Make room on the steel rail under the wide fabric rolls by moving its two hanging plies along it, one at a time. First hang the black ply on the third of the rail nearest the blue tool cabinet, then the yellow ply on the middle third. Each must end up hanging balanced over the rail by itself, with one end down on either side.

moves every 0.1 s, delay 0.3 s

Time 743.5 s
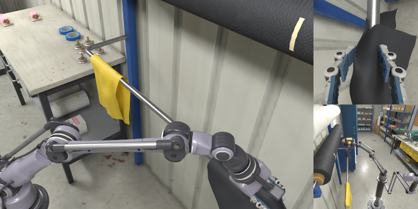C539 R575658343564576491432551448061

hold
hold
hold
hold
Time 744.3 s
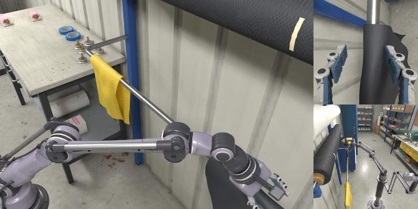C539 R575658343564576491432551448062

hold
hold
hold
hold
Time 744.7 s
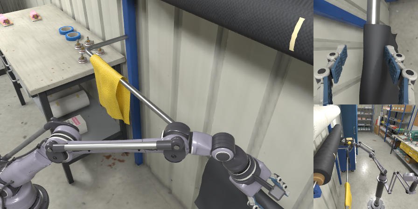C539 R575658343564576491432551448062

R496495501500500500503
R491489502500500500508
R484482503
R477477506500500500505
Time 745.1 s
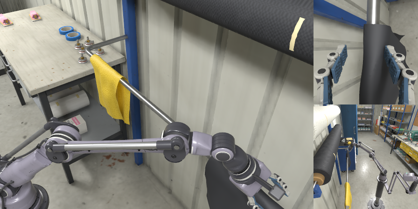C539 R574658343564576491432551448062

R470475514501500501500
R465477523502499502500
R464486531502498503500
R466494537503497503500
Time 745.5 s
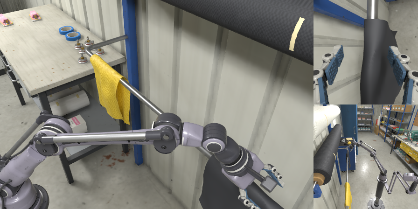C539 R564648346564577492431551448075

R467499541504497504500
R468501542504497504500
R469501542504497504500
R468501541503497505500
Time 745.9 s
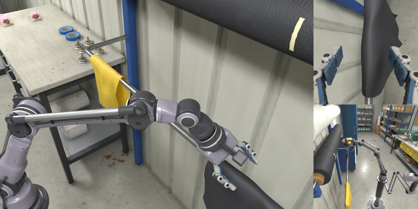C539 R551644360561579496431551448075

R468502542503497505500
R468502542504497504500
R468501542504497504500
R468501541504497504500
